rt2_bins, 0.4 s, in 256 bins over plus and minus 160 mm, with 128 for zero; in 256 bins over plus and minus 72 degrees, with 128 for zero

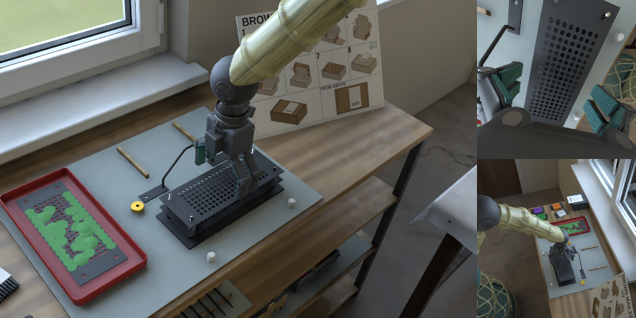R 675 -231 87, 0 0 -100, -98 22 1, 112. Base. Camera 283 406 798, 37 -65 -66, -82 -57 9

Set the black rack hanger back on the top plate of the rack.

0 143 125 148 128 128 128 86 128 128 128
